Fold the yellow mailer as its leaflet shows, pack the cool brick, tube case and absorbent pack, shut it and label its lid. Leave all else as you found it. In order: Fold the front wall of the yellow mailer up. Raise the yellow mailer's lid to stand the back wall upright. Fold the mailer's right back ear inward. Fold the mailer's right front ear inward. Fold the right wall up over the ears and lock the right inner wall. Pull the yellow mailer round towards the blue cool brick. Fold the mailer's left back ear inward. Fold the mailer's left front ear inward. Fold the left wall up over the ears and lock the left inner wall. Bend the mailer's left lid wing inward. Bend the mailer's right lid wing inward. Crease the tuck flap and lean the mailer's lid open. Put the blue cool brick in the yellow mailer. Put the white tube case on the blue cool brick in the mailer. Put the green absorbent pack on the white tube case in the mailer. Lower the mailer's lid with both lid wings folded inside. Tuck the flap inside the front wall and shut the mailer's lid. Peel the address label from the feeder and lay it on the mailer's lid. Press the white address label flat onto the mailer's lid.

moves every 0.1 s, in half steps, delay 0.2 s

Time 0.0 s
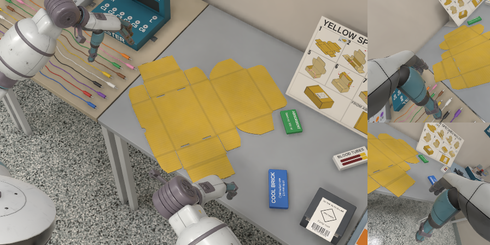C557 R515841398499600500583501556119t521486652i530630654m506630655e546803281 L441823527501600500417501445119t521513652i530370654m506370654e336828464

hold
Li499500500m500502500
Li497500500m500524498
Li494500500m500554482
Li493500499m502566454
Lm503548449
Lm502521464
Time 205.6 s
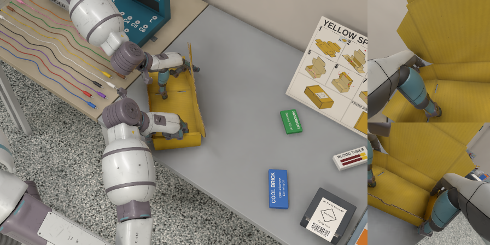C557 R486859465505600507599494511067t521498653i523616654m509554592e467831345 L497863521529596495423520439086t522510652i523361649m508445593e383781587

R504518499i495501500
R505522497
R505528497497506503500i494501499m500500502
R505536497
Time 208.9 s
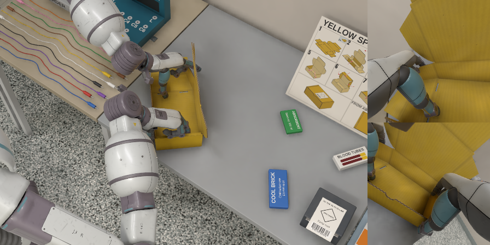C557 R487859465506600498599494516066t522500653i518619654m508553595e469830349 L497863521528596495423519439086t519508651i524358648m508445593e384781587

R492560490486500517500i498495501e497508505 Li499500500
R494558490486498515500i498493501m501500504 Li500503502
R494558490488496516500i498491501 L507536506i500503501
R494558490492498517500i499491501m500499504 Li500498499
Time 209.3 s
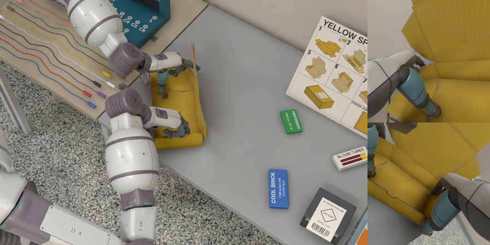C557 R486860465503600492598498517069t522500653i519621653m508556594e470829352 L497862522530595497423522440085t522507652i524359648m508445593e383781587

Ri499492501
R496558491497504516500m500498503 Li500500501
Ri499494501 Li500500501
Rm500497503 Li500499500
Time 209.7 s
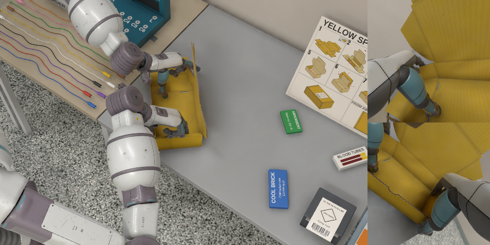C557 R486860464503599488598500520067t522500653i520616654m509556594e471828353 L497863522529596496423521440085t522507652i524358648m508445593e383781587

Ri500495501 Li500498499
Rm500497502
R496554491499504514500t500502500i501497500m500498500
R497538495500504508500t500505500i501497500m500499499 Lt497500502
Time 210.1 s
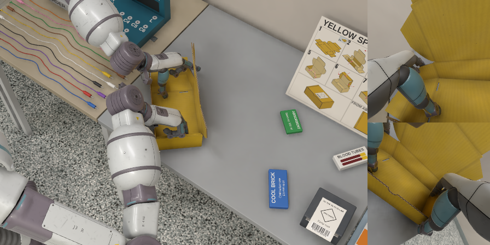C557 R486860464503599487598500520065t522500653i520614655m509555594e471828353 L497863522529596496423521440085t522507652i524358648m508445593e383781587

R496520501501502504500
R489496504506498510500t500504500i500496500
R483472504509490516500t500504500 Lt498500500
R489450504512472519500t500504500i500497500e505470460
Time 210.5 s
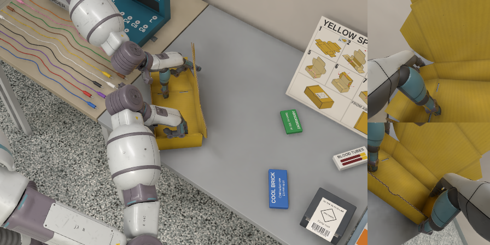C557 R485859464503599487598500520058t522504653i522610655m509555593e471829353 L498863522529596496423520440085t521507654i524358648m508445593e383781587

R499442504515452518500t500504500i500496500e507454440 Lt499500500
R511458498512442511500t500504500e500452424
R515478495509438504500t500504500i500496500e493460423
R518492494509436496500t500504500i500496500e485464421
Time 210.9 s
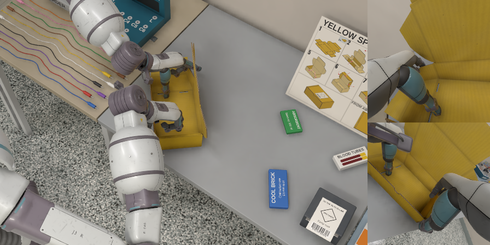C557 R484849465495600494588507547051t522509653i522606655m509554593e472822344 L498863522529596496423521440085t522507654i524358648m508445593e383781587

R518498494512436492500t500504500i500496500e481466422
R518500492512436492500t500504500i500496500 Lt499500500
R520502492513436495500t500504500i500496500
R520506492515436495500t500504500i500495500
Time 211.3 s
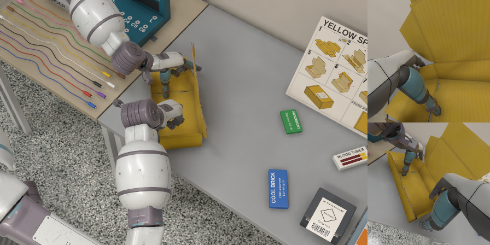C557 R487847464501600499560500580044t522513653i522601655m509554593e470815329 L498863522529596496423521440085t522507654i524358648m508445593e383781587

R518512492517436496500t500504500i500495500
R518514492519436496500t500504500i500495500
R518518492519440498500t499504500i500495500 Lt499500500
R518530494516448500500t499504500i500494500
